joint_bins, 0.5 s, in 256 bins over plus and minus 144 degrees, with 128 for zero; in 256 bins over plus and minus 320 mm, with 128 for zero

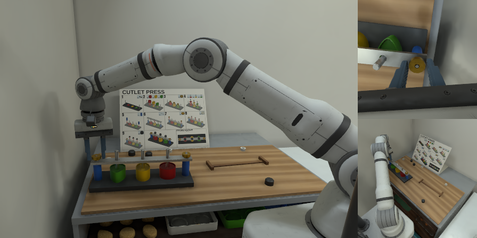R joints -53 55 57 0 69 -133, 482 567 119, 0 0 -100, -11 99 0, 34. Torso joints 511. Base. Camera -292 488 469, 93 -24 -29, -24 -97 3

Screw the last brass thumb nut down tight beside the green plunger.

128 128 128 128 128 128 40 128 128 128 128
